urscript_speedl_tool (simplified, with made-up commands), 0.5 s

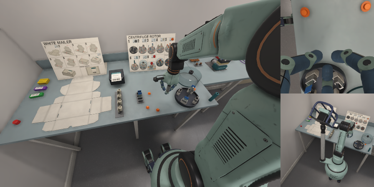R 167 462 373, 1 100 -2, 27 2 96, 17, tips 0 -17 147, 14 8 146, -14 9 147. Base. Head -17 53. Camera 1477, 0 80 60, 100 0 0

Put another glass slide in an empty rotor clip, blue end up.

speedl(in_tool([0.256, -0.034, 0.014, -0.04, -0.02, -0.68]), a=5)
rq_move(224)
set_thumb([0.000, 0.000, 0.000])
set_index([0.000, 0.000, 0.000])
set_middle([0.000, 0.000, 0.000])
set_base([0.000, 0.000, 0.000])
set_head([0.00, 0.00])
